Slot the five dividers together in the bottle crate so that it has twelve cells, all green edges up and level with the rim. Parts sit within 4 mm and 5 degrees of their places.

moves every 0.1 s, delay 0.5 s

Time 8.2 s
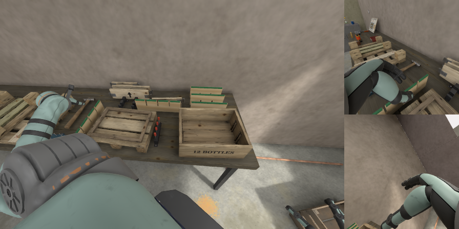C547 R591607265493512599596473510081t513490603i518589604m503590605e533617158 L372612383524577559595493470029t512482604i518440605m504440605e392592277 E540546

hold
hold
hold
hold
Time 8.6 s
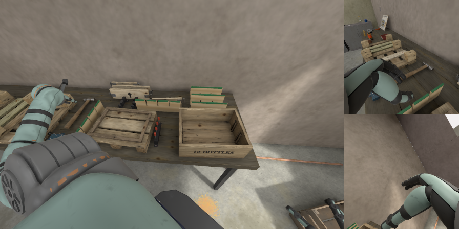C547 R591607264494512599596473510081t513490603i518589604m503590605e533617158 L364612385518580557598492480029t512482604i518440605m504440605e392590283 E540546

L502498500
L503497500
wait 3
R501502500 L502500501
R501507500e498507501 L502506501e505514503
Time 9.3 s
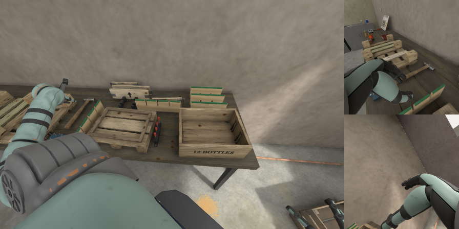C547 R591607264494512599596473510081t513490603i518589604m503590605e533617158 L364612385517580557598493481029t512482604i518440605m504440605e391590284 E540546

R502515500e498515502 L501513500e509527505
R502522501e498520502 L501520500e510533505
R502525501e499519501 L502524501e511533505
R502524500e499518500 L502522501e509529505
R501520500e499518500 L501519500e507526504
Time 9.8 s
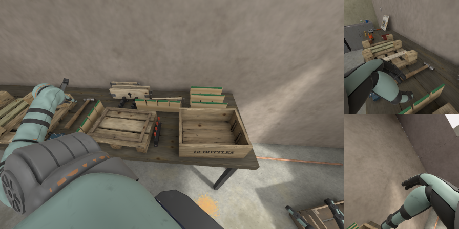C547 R591607264494512599596473510081t513490603i518589604m503590605e533617158 L364612386517580557598493481029t512482604i518440605m504440605e392590284 E540546

R501517500e499518500 L501516499e505524503
R501518499e499517500 L501517499e505524503
R501519499e499517500 L501518500e506524504
R501518500e500517500 L502517500e506524504
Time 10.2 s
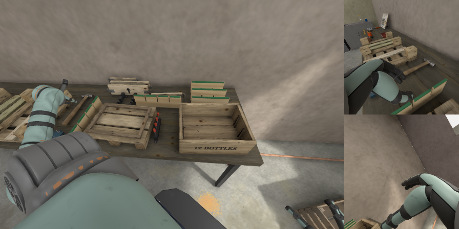C548 R589609262493512599596473510081t513490603i518589604m503590605e531615156 L362613383517580557598493481029t512482604i518440605m504440605e394594283 E540546

R501517500e500517500 L501516500e507524504
R501514500e499517501 L501513500e506523505
Re498513501 L501507499e505518505
R501500499 Le504509504
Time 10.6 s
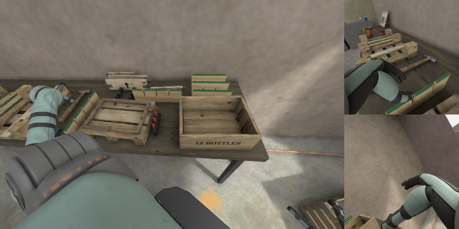C549 R587608260493512599596473510081t513490603i518589604m503590605e528613153 L359612380517580557598493481029t512482604i518440605m504440605e395595282 E540546

hold
hold
hold
hold
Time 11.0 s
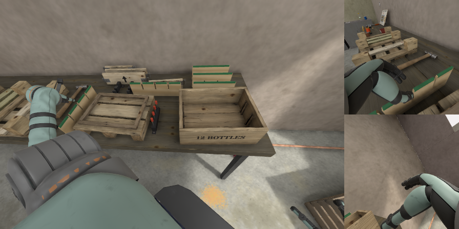C550 R584605257493512599596473510081t513490603i518589604m503590605e525611150 L356610377517580557598493481029t512482604i518440605m504440605e394596280 E540546

L500507500
L500515500
L499521499
L499525499
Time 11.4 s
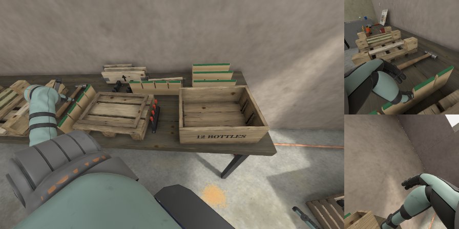C550 R584604256493512599596473510081t513490603i518589604m503590605e525612150 L356609377517580557598493481029t512482604i518440605m504440605e395598281 E540546

L499526499
L499524499
L499519500
L499515500
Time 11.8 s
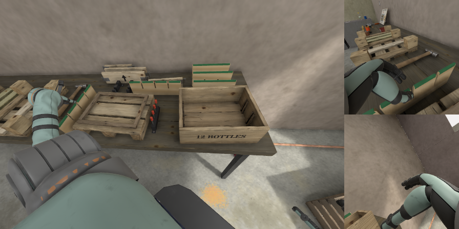C551 R583604256493512599596473510081t513490603i518589604m503590605e525612150 L356614377517580557598493481029t512482604i518440605m504440605e396599280 E540546

L500508499
hold
hold
hold
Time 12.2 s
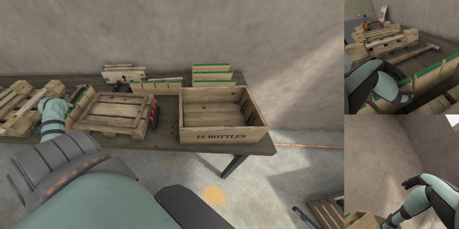C550 R584605256493512599596473510081t513490603i518589604m503590605e525612150 L355627377517580557598493481029t512482604i518440605m504440605e399603279 E540546

hold
hold
L500498499
hold
hold
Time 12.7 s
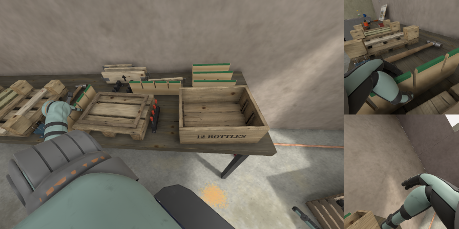C551 R583605256493512599596473510081t513490603i518589604m503590605e525612150 L354629376517580557598493481029t512482604i518440605m504440605e400604279 E540546

hold
Lt502487500i500508501m500509501
Lt502485500i500516496m500515494
Lt502486499i500516495m500515493
Lt501490499i499516494m501515492
Li499515492m501513492
Lt500490498i499514492m501512491
Lt500485496i499514492m501512490
Lt501478493m501512490
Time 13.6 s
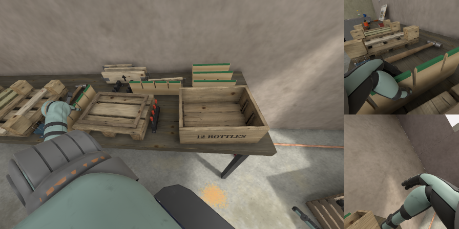C550 R583605256493512599596473510081t513490603i518589604m503590605e525612150 L354629376517580557598493481008t514471605i518450604m503450603e400603279 E540546

Lt501475491m500511489
Lt500472489m500511489
Lt500471489m499511489
hold
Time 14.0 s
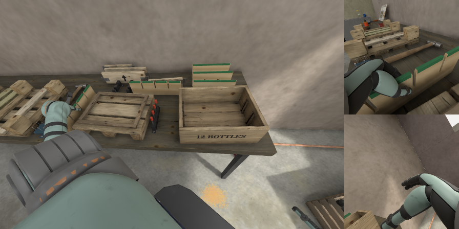C551 R584605256493512599596473510081t513490603i518589604m503590605e525612150 L354629376517580557598493481001t513473606i517460600m504460597e400603279 E540546

L501497500
L501490500
L501480500
L501469499t497489496m500508495
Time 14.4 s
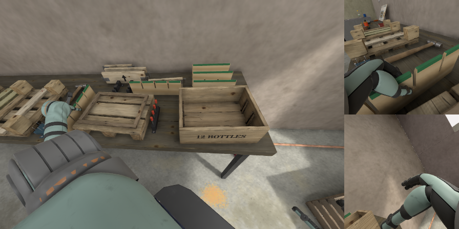C551 R584605256493512599596473510081t513490603i518589604m503590605e525612150 L354629376517580557598493481000t514473606i518461600m504461596e400603279 E540546

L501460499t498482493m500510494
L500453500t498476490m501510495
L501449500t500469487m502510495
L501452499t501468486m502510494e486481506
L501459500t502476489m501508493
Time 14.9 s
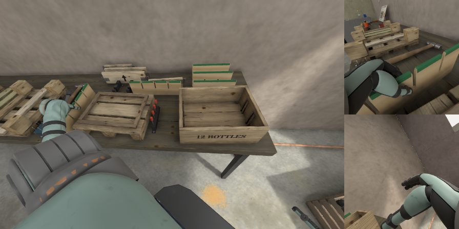C551 R584605256493512599596473510081t513490603i518589604m503590605e525612150 L354625376517580557598493481000t514473606i518461600m505461595e399603279 E540546

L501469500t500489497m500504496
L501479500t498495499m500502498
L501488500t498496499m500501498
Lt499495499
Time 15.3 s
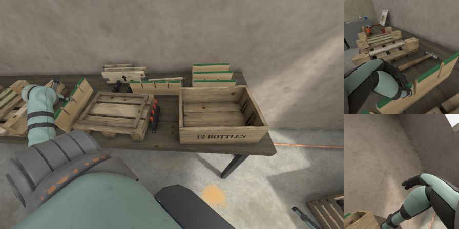C550 R584605256493512599596473510081t513490603i518589604m503590605e525612150 L354606376517580557598493481000t511470604i517465598m504465594e394597281 E540546

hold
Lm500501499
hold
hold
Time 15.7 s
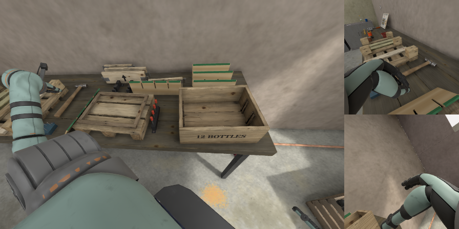C551 R583604256493512599596473510081t513490603i518589604m503590605e525612150 L354591376517580557598493481000t512470605i517465598m504466594e390590284 E540546

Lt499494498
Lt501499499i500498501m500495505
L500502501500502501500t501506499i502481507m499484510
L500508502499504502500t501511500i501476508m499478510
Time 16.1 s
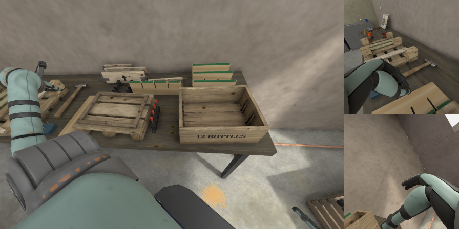C551 R583604256493512599596473510081t513490603i518589604m503590605e525611150 L354591376517580557598493481000t511471605i517465598m504466593e390590284 E540546

L500516504499507503500t501510500i500478506m499479508
L499523507498510504500
L499529509498512505500
L499533510498514506500
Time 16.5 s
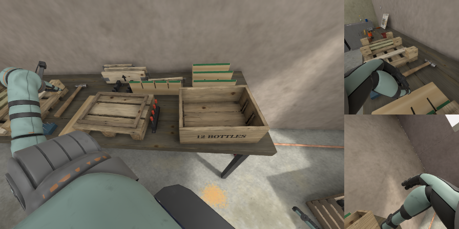C551 R583604256493512599596473510081t513490603i518589604m503590605e525612150 L354591376517580557598493480000t511471605i517464598m504464595e390590284 E540546

L499535510497515507500
L499536511497515507500
L498536511497515506500
L498536511497515506500
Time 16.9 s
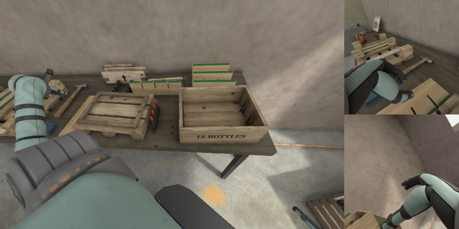C551 R583604256493512599596473510081t513490603i518589604m503590605e525612150 L354601379520583552595497468027t512481605i518441606m503441605e391591283 E540546

L499535510497514506500
L500535508498512506500
L500531505499508504500
L500527502
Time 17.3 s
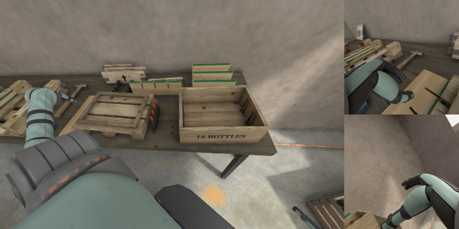C551 R583604256493512599596473510081t513490603i518589604m503590605e525611150 L353617384523587544585504447029t513481605i518440606m503440605e392593284 E540546

L501520500
L501513499
L500506495
L499504488
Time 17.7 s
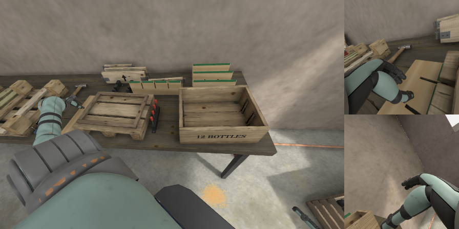C551 R584604256493512599596473510081t513490603i518589604m503590605e525611150 L352636388523591535572509431029t513481605i518440606m503440605e395593292 E540546

L497503481499500500500
L495503475t498502500
L495503471t497503500
L495503469
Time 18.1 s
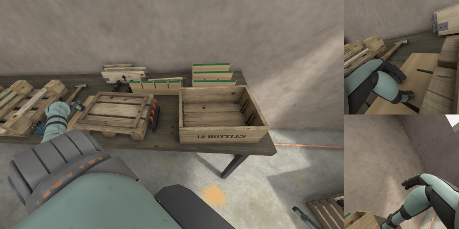C550 R583605256493512599596473510081t513490603i518589604m503590605e525612150 L352642388523591536571509430028t514481605i518440606m503440605e397595295 E540546

L495503469t496504500
L495503469
L495503468m499501501
L494503468t495504500
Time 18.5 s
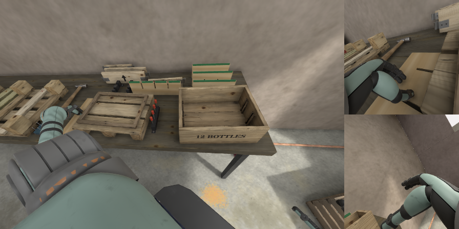C550 R583605256493512599596473510081t513490603i518589604m503590605e524612150 L350642378523591535571510430027t515480604i518440606m504439605e394597284 E540546

L494503468
L495503468
L495503470
L496504473t496504501
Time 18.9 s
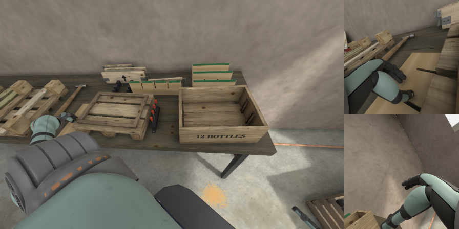C550 R583605256493512599596473510081t513490603i518589604m503590605e524612150 L348642367522591536571510430028t514480604i518440606m504439605e393597275 E540546

L497504477
L497504482
L498504489
hold
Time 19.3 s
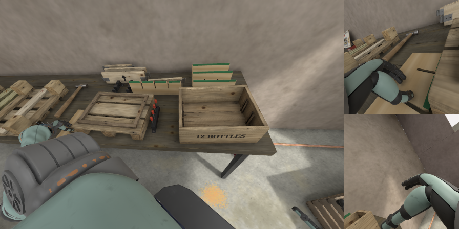C550 R583605256493512599596473510081t513490603i518589604m503590605e524612150 L345642354522591536571510430029t513481604i518440606m503440605e393597263 E540546

Lt495505500
hold
Lm500501501e503504501
Le511515507
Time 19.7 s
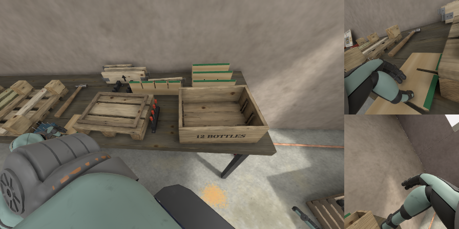C550 R583605256493512599596473510081t513490603i518589604m503590605e524612151 L343642345523591536571510430028t513481605i518440606m503440605e393596256 E540546

L500503500e521527516
Lt495504500m499501500e527531524
Le528529530
Le528525535
Le527520538
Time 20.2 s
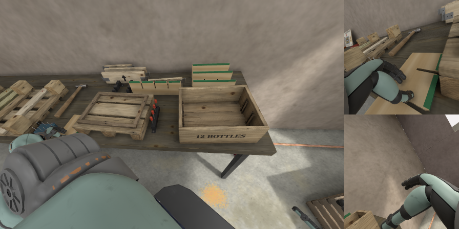C550 R583605256493512599596473510081t513490603i518589604m503590605e524612150 L343642345523591536571509430029t513481604i518440606m503440605e394597255 E540546

Lt496502500e525514542
Le523508545
Lm500499500e520503544
L501497499
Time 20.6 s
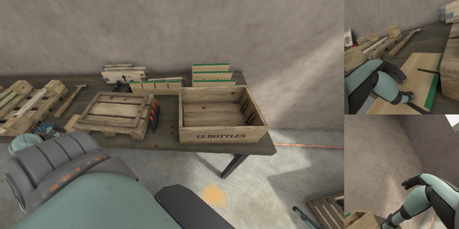C550 R583604256493512599596473510081t513490603i518589604m503590605e524612150 L343641345523591535571509430030t512483604i518440606m503441606e406611269 E540546

L501489498
L503481495502498503500t499500501
L508477490505496507500t503498500e518509499
L513483486507493510500
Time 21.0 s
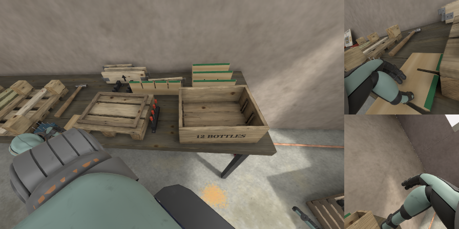C550 R583605256493512599596473510081t513490603i518589604m503590605e524612150 L343642345523591536571509430030t512483604i518440606m503441605e414614283 E540546

L516494482509492511500t503498500
L516500481510492512500t502499500
L516502482510491512500e543513498
L516502482510491512500e545510502
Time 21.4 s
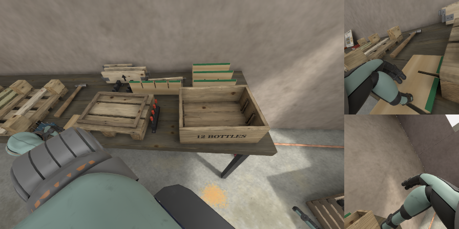C551 R583604256493512599596473510081t513490603i518589604m503590605e525611150 L344638343521591536572511431032t509484605i518440606m503440605e418615288 E540546

L516502482510491513500e542507496
L516502482510491513500e540505492
L516503482510491512500e538502492
L515503484510492513500e535499499
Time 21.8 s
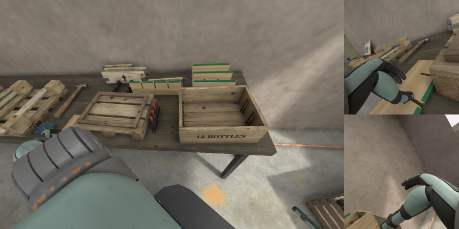C550 R583605256493512599596473510081t513490603i518589604m503590605e524612150 L349634337502587549576531442029t512482605i518440606m503440605e433622285 E540546

L514504486510493514500e530496509
L511506490508494515500e522495515
L508507494506496516500e514496511
L506508498505498517500
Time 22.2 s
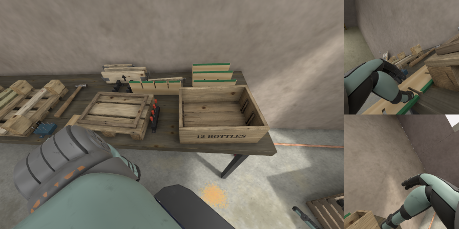C551 R583604256493512599596473510081t513490603i518589604m503590605e524611150 L355635329478576561574553459029t513482605i518440606m503440605e452625283 E540546

L503509500504499518500
L502509501503500518500
L501508502502500518500
L501508502502499518500
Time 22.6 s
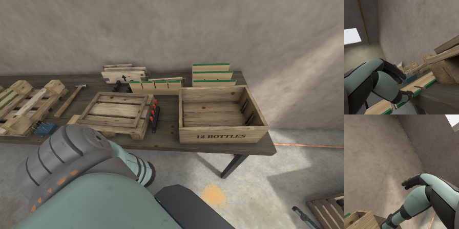C550 R583605256493512599596473510081t513490603i518589604m503590605e524612150 L361637323454558568562575478029t513482605i518440606m503440605e466624286 E540546

L502508502503500518500
L501507502503500517500
L500506502502500514500
L500505501501500510500
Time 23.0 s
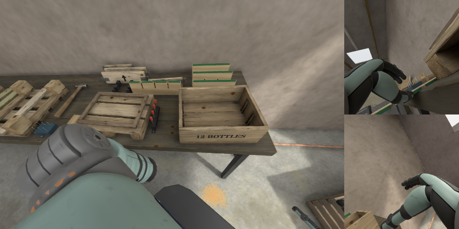C550 R583605256493512599596473510081t513490603i518589604m503590605e524612150 L362641323442542570543589483029t513482605i518440606m503440605e465624289 E540546

L501503501501500507500
L501500500500500504500
hold
L500499500500501500500
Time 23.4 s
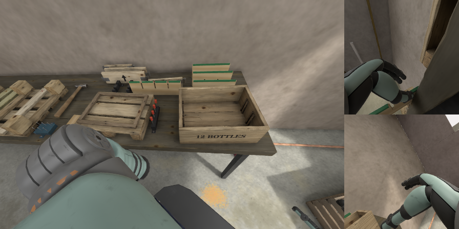C551 R583605256493512599596473510081t513490603i518589604m503590605e524612150 L362644324432519571515598488029t513482605i518440606m503440605e455624290 E540546

hold
hold
hold
hold
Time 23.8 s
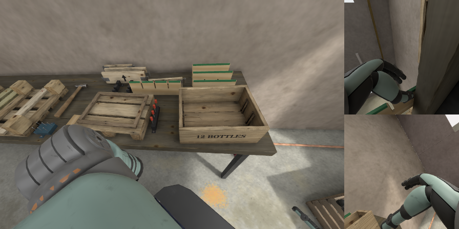C551 R583605256493512599596473510081t513490603i518589604m503590605e525612150 L362646325430512571505599489029t513482605i518440606m503440605e452624290 E540546

L495498502
L488498504
L484498505
L482497506
L482497505
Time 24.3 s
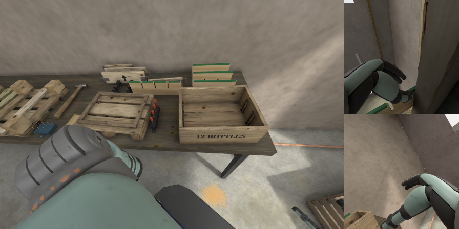C551 R583605256493512599596473510081t513490603i518589604m503590605e524612150 L362646325431511571505599489029t513482605i518440606m503440605e451624289 E540546

L484497504500500499500e484499494
L485497503e485499493
L486498503e484498497
L487498503
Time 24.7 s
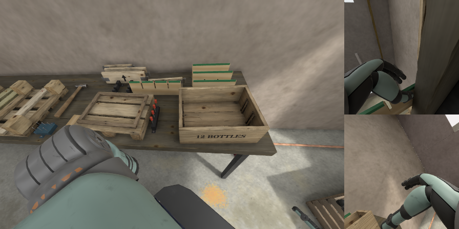C551 R583605256493512599596473510081t513490603i518589604m503590605e524612150 L358645327431511571505599489029t513482605i518440606m503440605e446624290 E540546

L489497502
hold
L499498500
hold
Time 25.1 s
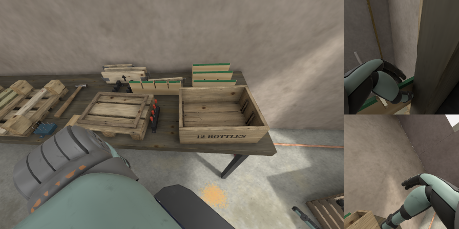C550 R583605256493512599596473510081t513490603i518589604m503590605e525612150 L350645329431512571506599489029t513482605i518440606m503440605e439623288 E540546

hold
Lt501492500i500506500m500506500
Lt502484499i500513498m501513497
Li500516495m501515493
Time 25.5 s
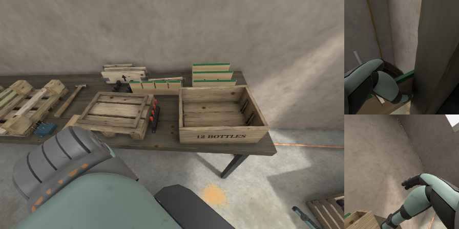C551 R583604256493512599596473510081t513490603i518589604m503590605e525612150 L346645330431512571506599489029t513482605i518440606m503440605e434622288 E540546

Lt501490499i500516494m501515492
Lt500490499i499515493m500514492
Lt500486497i499514492m500513491
Lt500480494i499514491m501512490
Lt501475491i499513491m502511490
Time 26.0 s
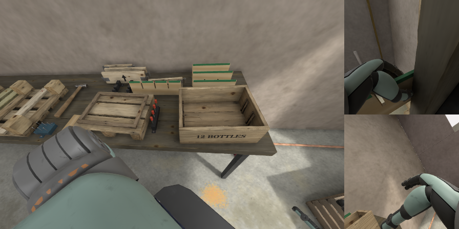C551 R583604256493512599596473510081t513490603i518589604m503590605e525612150 L346645330431512571506599489018t513476605i518445605m503445605e434621288 E540546

Lt500474490m501511491
Lt500473489
Lt499471488
hold
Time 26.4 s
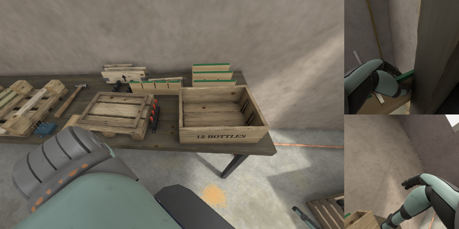C551 R583604256493512599596473510081t513490603i518589604m503590605e525612150 L346645330431512571506599489001t514472606i517458601m503459598e434621288 E540546

hold
L500496500500500498500
L499494500499500495500
L499492499499500492500e516505495
L500490499499500490500e519506493
L500488500498500489500
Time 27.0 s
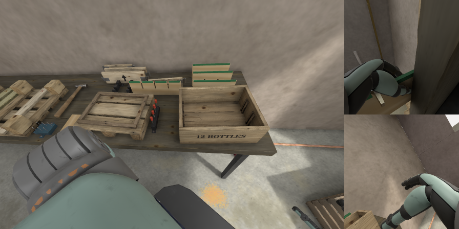C551 R583604256493512599596473510081t513490603i518589604m503590605e525612150 L346645330431512571506599489000t513472606i518459600m504459597e434621288 E540546

L498487500498500487500
L497485500498500485500
L497485501498500485500
L496484500498500484500
